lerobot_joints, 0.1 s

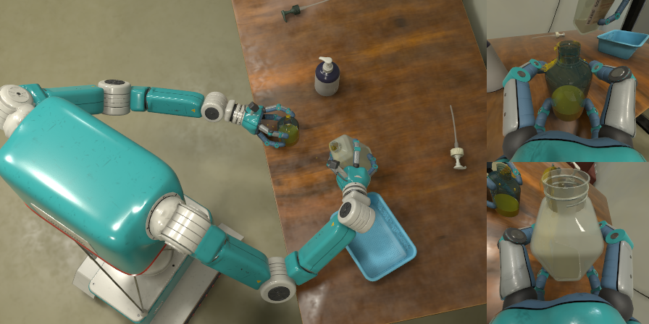R joints 8 41 40 105 -97 83 -119, 460 -494 164, 75 48 -45, 47 -87 -14, 82, tips 0 -49 123, 45 0 123, 0 47 123, -48 0 123. L joints 54 -8 -55 59 -110 12 -79, 467 -282 60, 30 -94 -17, -63 -33 70, 79, tips 0 46 123, 45 0 123, 0 -46 123, -47 0 123. Torso joints 320. Camera -149 -729 1927, 24 25 -94, 56 -83 -8
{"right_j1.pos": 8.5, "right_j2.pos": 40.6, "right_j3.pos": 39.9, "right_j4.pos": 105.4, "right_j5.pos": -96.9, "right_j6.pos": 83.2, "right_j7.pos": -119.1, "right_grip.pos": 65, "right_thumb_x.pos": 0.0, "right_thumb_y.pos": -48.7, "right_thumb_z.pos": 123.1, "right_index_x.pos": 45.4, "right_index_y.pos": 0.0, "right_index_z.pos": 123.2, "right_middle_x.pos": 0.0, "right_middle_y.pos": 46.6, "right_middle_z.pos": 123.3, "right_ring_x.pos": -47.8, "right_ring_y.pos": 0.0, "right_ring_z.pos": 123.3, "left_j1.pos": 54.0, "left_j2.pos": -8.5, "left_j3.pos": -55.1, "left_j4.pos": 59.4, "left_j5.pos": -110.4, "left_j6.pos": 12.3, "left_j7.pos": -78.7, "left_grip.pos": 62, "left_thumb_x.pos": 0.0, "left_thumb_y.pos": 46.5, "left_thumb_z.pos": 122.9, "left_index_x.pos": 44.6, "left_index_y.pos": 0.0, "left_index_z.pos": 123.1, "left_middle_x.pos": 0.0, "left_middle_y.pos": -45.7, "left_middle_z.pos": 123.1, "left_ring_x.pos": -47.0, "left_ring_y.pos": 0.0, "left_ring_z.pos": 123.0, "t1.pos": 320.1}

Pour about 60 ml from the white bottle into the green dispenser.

{"right_j1.pos": 5.3, "right_j2.pos": 44.1, "right_j3.pos": 46.0, "right_j4.pos": 99.5, "right_j5.pos": -89.7, "right_j6.pos": 88.1, "right_j7.pos": -116.4, "right_grip.pos": 53, "right_thumb_x.pos": 0.0, "right_thumb_y.pos": -33.1, "right_thumb_z.pos": 121.2, "right_index_x.pos": 22.4, "right_index_y.pos": 0.0, "right_index_z.pos": 119.2, "right_middle_x.pos": 0.0, "right_middle_y.pos": 22.7, "right_middle_z.pos": 119.2, "right_ring_x.pos": -23.0, "right_ring_y.pos": 0.0, "right_ring_z.pos": 119.2, "left_j1.pos": 54.0, "left_j2.pos": -8.4, "left_j3.pos": -55.2, "left_j4.pos": 59.4, "left_j5.pos": -110.1, "left_j6.pos": 12.1, "left_j7.pos": -79.0, "left_grip.pos": 51, "left_thumb_x.pos": 0.0, "left_thumb_y.pos": 30.7, "left_thumb_z.pos": 120.8, "left_index_x.pos": 19.8, "left_index_y.pos": 0.0, "left_index_z.pos": 118.1, "left_middle_x.pos": 0.0, "left_middle_y.pos": -22.2, "left_middle_z.pos": 119.1, "left_ring_x.pos": -22.1, "left_ring_y.pos": 0.0, "left_ring_z.pos": 118.9, "t1.pos": 320.0}
